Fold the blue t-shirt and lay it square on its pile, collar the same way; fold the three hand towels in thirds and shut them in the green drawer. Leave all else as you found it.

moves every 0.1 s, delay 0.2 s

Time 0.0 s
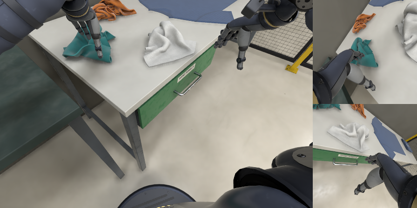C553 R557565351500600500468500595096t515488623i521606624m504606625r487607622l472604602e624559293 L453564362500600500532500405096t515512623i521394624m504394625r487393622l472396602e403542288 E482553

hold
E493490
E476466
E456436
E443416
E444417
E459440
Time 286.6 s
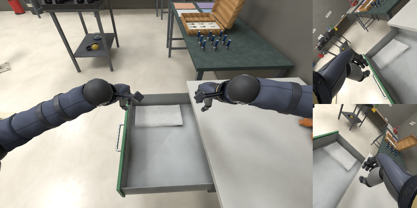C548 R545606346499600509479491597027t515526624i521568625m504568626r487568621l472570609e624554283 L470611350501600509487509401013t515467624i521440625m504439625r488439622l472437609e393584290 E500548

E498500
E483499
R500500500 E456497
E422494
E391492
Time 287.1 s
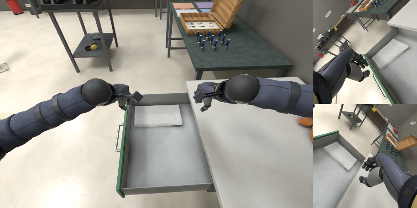C548 R543606347499600508477492597027t515526624i521568625m504568626r487568621l472570609e623554285 L468611349501600509489509401013t515467624i521440625m504439625r488439622l472437609e392584288 E499548

E369491
E362490
E368491
E388492
E420495
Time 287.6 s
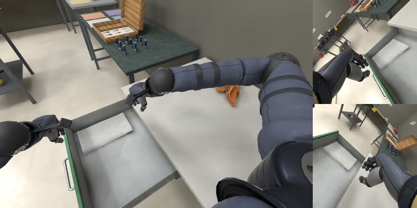C546 R473607350494600506428492569027t515526624i521568625m504568626r487568621l472570609e574554342 L409612312496600508544509411013t515467624i521440625m504439625r488439622l472437609e378585220 E466546

hold
hold
hold
hold
hold
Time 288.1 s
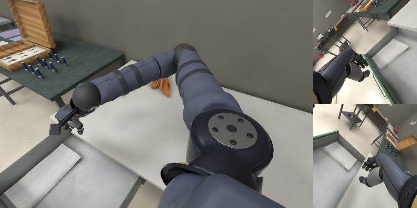C545 R426607328492600503406492534027t515526624i521568625m504568626r487568621l472570609e522555361 L383612267493600506577509437013t515467624i521440625m504439625r488439622l472437609e393585170 E442544

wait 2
R507500508500503500500t500493500i500506500m500507500r500507500l500506500
R515500518500508500500t500485500i500515500m500515500r500513501l501512500
R523500526499513501500r500513500l500514500
R528500532499516501500r500509500
R529501534500517500500
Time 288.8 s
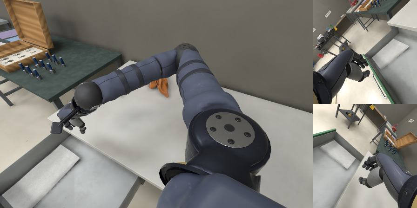C545 R429608332493600504408492539039t515520624i521574626m504574626r487574622l472576609e525555362 L383612266493600506577509437013t515467624i521440625m504439625r488439622l472437609e393585170 E442544

R528501533500517499500e527496497
R528501532500517499500e525495496
R528501532500517499500
R528501532500517500500
R527501531500517500500
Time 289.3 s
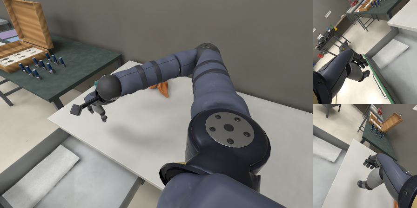C545 R446608351494600505427492568056t515511624i521582625m504583626r487583622l472585609e544554360 L383613266493600506577509437013t515467624i521440625m504439625r488439622l472437609e393585169 E442544

R526502530500517499500
R525502529500517499500
R525501529500517500500
R525501528500517500500
R525502528500517499500
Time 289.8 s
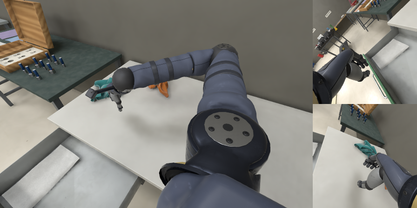C545 R459609367496600506450493586056t515511624i521582625m504583626r487583622l472585609e553554357 L383612266493600506577509437013t515467624i521440625m504439625r488439622l472437609e393585169 E442544

R525502527500517499500
R523502526500517500500
R523502525500517500500
R523503524500517500500
R522503524500517500500
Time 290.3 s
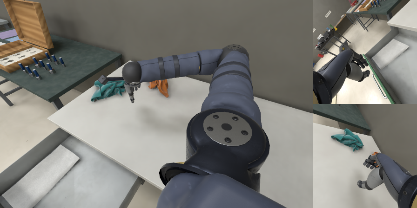C545 R472610382498600507480493598056t515511624i521582625m504583626r487583622l472585609e559553355 L383612266493600506577509437013t515467624i521440625m504439625r488439622l472437609e393585169 E442544

R521504523500517500500
R521504522500517500500
R521505522500517499500
R521505521500517499500
R520506521500517500500
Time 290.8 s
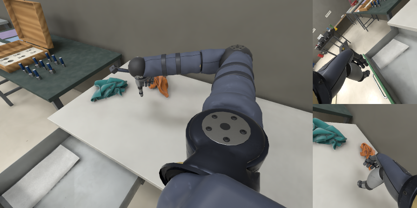C545 R485612395500600506513494599056t515511624i521582625m504583626r487583622l472585609e561553354 L383612266493600506577509437013t515467624i521440625m504439625r488439622l472437609e393585169 E442544

R520507521500517500500
R520508521500517500500
R519509521500517500500
R519510521500517500500
R519510521500517500500e491500505
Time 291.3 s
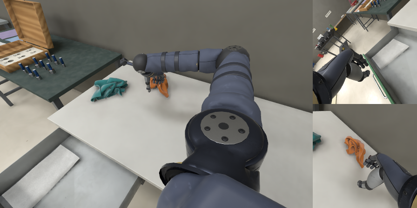C545 R496615407502600505544495590056t515511624i521582625m504583626r487583622l472585609e559554355 L383612266493600506577509437013t515467624i521440625m504439625r488439622l472437609e393585169 E442544

R520512521500517500500e489499505
R519514522500516500500
R519522522500514499500
R517529522500512499500
R514526518500510500500
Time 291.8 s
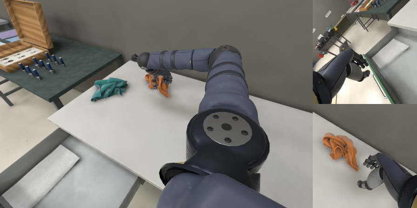C545 R507622419503600503570495571056t515511624i521582625m504583626r487583622l472585609e554555357 L383612266493600506577509437013t515467624i521440625m504439625r488439622l472437609e393585170 E442544

R510518512501507500500
R505509505501503500500
hold
hold
hold
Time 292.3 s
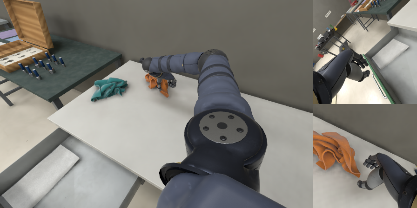C545 R513634427504600503581495559057t515511624i521582625m504583626r487583622l472585609e547558359 L383612266493600506577509437013t515467624i521440625m504439625r488439622l472437609e393585169 E442544

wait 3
R500500501
hold
R499500500
hold
hold
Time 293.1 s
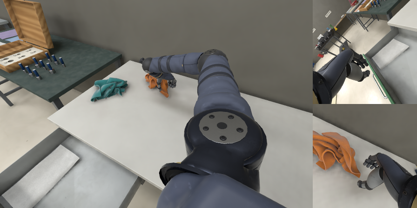C545 R513634427504600503581495559057t515511624i521582625m504583626r487583622l472585609e547559359 L383612266493600506577509437013t515467624i521440625m504439625r488439622l472437609e393585170 E442544

R501504500t501504500i500499500m500499500r500497500l500497500
R503510500500499500500t501511499i500495499m500497499
R504515500t500504500i500498500m500499500
R504519500500498500500t500510499i500494500m500496500
R504520499t500496500i500500501m500499500
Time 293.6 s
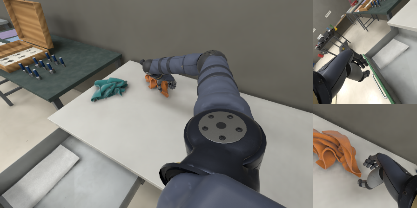C545 R514637427504600503580495560048t515517624i521580625m504581625r487581622l472582609e546559359 L383612266493600506577509437013t515467624i521440625m504439625r488439622l472437609e393585170 E442544

R504519499500498500500
R503515500i500502500
R502511500
hold
hold
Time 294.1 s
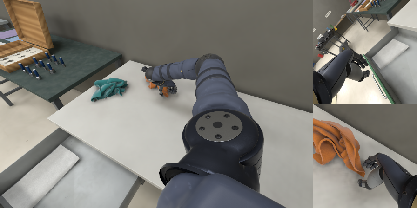C545 R516646427504600503578495562049t515515624i521579626m504580625r487580622l472582609e545562359 L383612266493600506577509437013t515467624i521440625m504439625r488439622l472437609e393585169 E442544

hold
R500500500
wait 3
R500501499
hold
hold
R500500500
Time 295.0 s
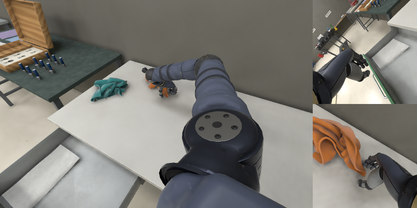C545 R516647427504600503578495562050t515515624i521579625m504580625r487580622l472582609e545563359 L383612266493600506577509437013t515467624i521440625m504439625r488439622l472437609e393585169 E442544

R500501500
hold
hold
R500500500
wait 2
Rt500505500i500495500m500495500r500495500l500495500
R500500500
Ri500495500m500495500r500495500l500495500
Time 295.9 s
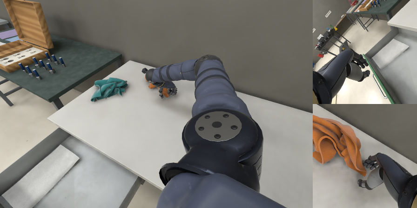C545 R516648427504600503578495562050t515515624i521579625m504580625r487580622l472582609e544563359 L383612266493600506577509437013t515467624i521440625m504439625r488439622l472437609e393585169 E442544

Rt500504500i500495500m500495500r500495500l500495500
Ri500495500m500495500r500495500l500495500
Rt500503500i500495500m500495500r500495500l500495500
Rt500503500i500495500m500495500r500495500l500495500
Rt500503500i500495500m500496500r500495500l500495500
